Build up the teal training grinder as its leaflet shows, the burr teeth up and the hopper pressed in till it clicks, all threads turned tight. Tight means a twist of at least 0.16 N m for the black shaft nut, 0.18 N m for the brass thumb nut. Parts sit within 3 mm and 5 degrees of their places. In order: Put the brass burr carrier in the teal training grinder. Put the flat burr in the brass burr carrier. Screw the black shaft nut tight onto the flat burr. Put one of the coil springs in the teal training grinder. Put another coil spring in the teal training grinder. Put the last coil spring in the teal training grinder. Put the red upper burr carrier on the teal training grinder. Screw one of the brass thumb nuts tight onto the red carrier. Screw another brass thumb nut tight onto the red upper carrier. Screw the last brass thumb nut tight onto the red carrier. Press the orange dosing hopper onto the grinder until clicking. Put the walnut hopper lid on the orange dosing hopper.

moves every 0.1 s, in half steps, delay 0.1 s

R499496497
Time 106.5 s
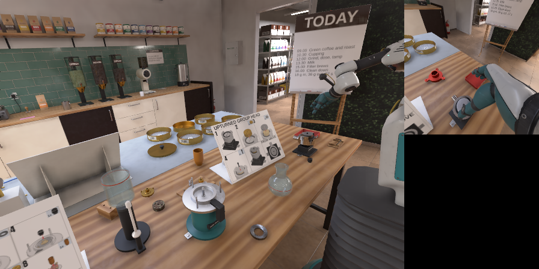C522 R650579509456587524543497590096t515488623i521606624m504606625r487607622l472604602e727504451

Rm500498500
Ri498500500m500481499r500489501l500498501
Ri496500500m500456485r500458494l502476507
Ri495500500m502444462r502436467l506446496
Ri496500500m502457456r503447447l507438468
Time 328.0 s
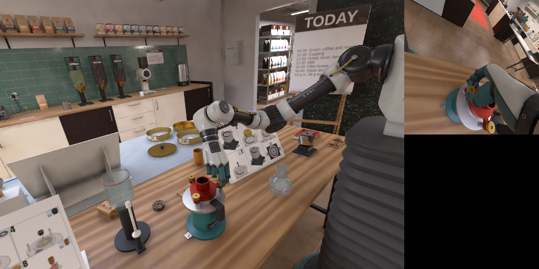C522 R507600387500600501524501403018t517533622i522563623m506568625r490542558l478542553e568567441

hold
R501498496500500500500t498504499m500499500
Ri500498500
hold
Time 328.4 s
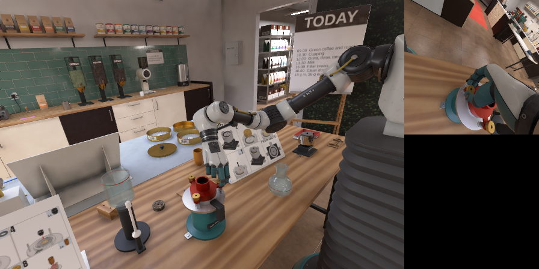C522 R507601387500600500524500403018t517533622i523564623m506568625r490542558l478542553e568567442

Rt497496501i501506502m500497500r500499507l501498506
R499500496t498497501i501505502m500494500r500499508l501497507
Rt499510498i500499500m500494498r500499505l501498505
R499500497t502522493i499490498m500492496r499501498l500500499
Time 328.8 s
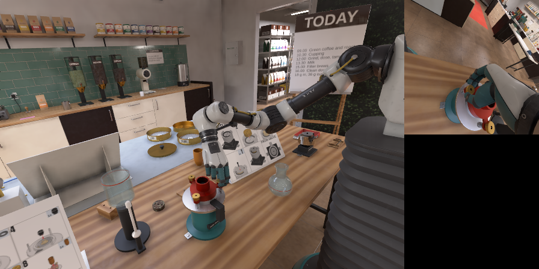C522 R506601386500600500524500403022t516530623i523568625m506565625r490540565l479539558e568567441

R500498500499502502500t502520494i499492498m500495497r500500497l501500497
R501496496497514501500t501520493i499494499m500493497r500500497l501501497
R501496496500528500500t501522491i499493498m499490496r500500497l501501498
R501496496500536500500t502525489i499491497m499488495l500500498
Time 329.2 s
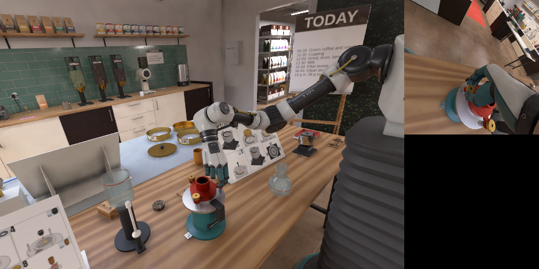C522 R506601387500600500518500402016t516533623i523564624m507566625r490541562l479539556e569567442

R502496494499540502500t504528487i499490496m499487494r500500497l500500498
R500496494499540502500m499486494r500501497l500500498
R500496494499540502500l500501498
R498496495498532499500t508527488i498492498r500501498l500501498
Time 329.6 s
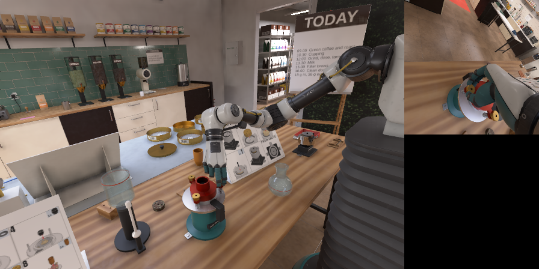C522 R507601387500600500488500401016t512534623i524562623m506567625r490541558l479540553e574568451

R498496495498522499500
R498496495499516502500t510528487r499501498l500501499
R500496494499516502500
R498496493500516500500
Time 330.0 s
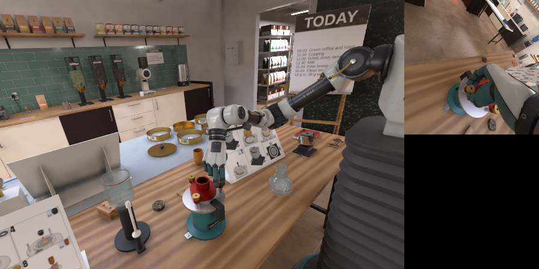C522 R507601387500600500477500403015t512534623i524562624m506566625r490542556l478541551e575568453

R498496495500516500500t512528487i498492497
R498496495499522502500
R498496495499532502500t514528487r500501500
R498496495500540500500
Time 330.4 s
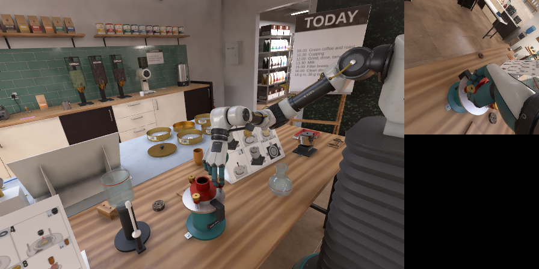C522 R507601387500600500465500406015t511534623i524561624m506566625r490542556l478541551e577569455

R496496494500542500500
R496496494502542501500t516528486
R496496494501542503500
R495496496499530502500
